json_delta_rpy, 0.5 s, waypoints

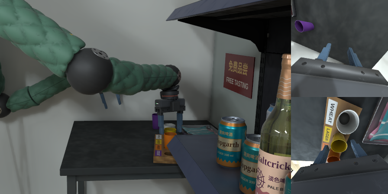R 844 -90 873, 3 -12 -99, 97 22 0, 70. L 669 225 917, 30 -4 -95, -95 9 -30, 53. Base. Camera 415 -1288 1228, 26 95 -18, 97 -26 3

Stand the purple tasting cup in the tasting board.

{"right": {"position": {"x": 8.4, "y": 74.2, "z": 32.2}, "rotation": {"roll": 1.8, "pitch": 0.3, "yaw": 0.0}}, "left": {"position": {"x": 0.0, "y": -0.2, "z": 0.0}, "rotation": {"roll": 0.1, "pitch": 0.0, "yaw": 0.0}}}
